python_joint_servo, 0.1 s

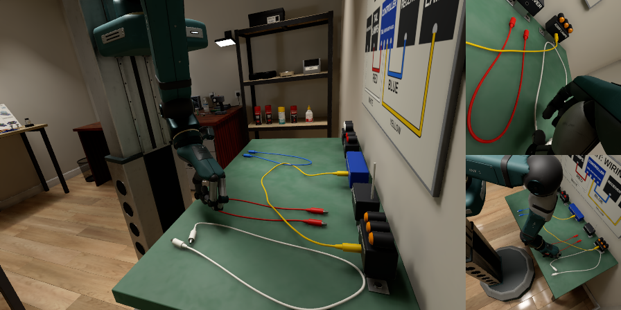R joints 31 81 117 -57 -18, 391 -194 29, -5 -19 -98, 96 -28 1, 11, tips 17 29 107, 17 66 108, 6 44 74. Torso joints 936. Base. Camera 716 -506 298, -58 75 -33, 81 57 -12
arm.servo_j([0.540, 1.422, 2.039, -1.003, -0.322])
arm.gripper.move(0.011)
arm.move_thumb(0.017, 0.029, 0.107)
arm.move_index(0.017, 0.066, 0.108)
arm.move_middle(0.006, 0.044, 0.074)
torso.move(0.936)
base.move(0.000, 0.000, 0.000)

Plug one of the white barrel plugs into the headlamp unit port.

arm.servo_j([0.562, 1.462, 2.067, -1.143, -0.572])
arm.move_thumb(0.018, 0.029, 0.107)
arm.move_middle(0.006, 0.044, 0.075)
